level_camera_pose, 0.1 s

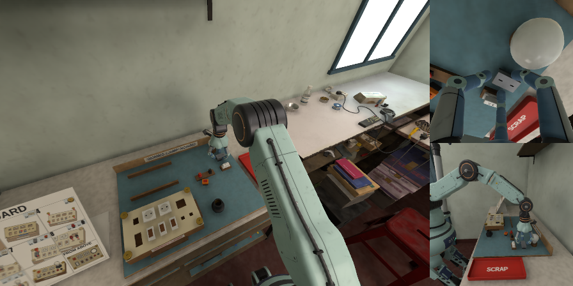R 21 678 600, 0 100 0, 92 0 40, 41, tips 0 -28 147, 25 14 147, -25 14 147. Base. Camera 732, 0 70 71, 100 0 0
R505669400500600500592500540041t500500500i500500500m500500500 B500500500

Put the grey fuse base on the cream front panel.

R505671400500600500592500540041t500501500
